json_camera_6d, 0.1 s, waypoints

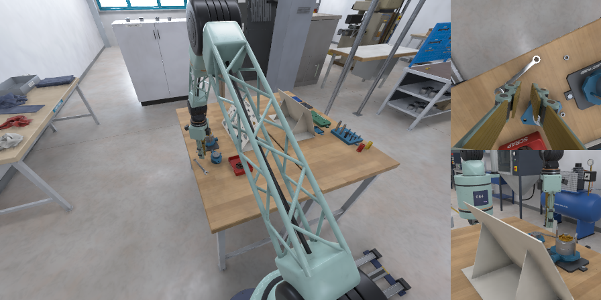R -148 27 1122, 0 75 67, 22 -65 73, 23. Camera 858, 0 -75 -66
{"arm": {"position": [-0.148, 0.027, 1.122], "rotation": [-0.975, -0.149, 0.165, 0.222, -0.650, 0.727], "gripper": 0.023}}

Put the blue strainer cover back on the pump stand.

{"arm": {"position": [-0.140, 0.023, 1.123], "rotation": [-0.999, -0.028, 0.030, 0.041, -0.666, 0.745], "gripper": 0.063}}
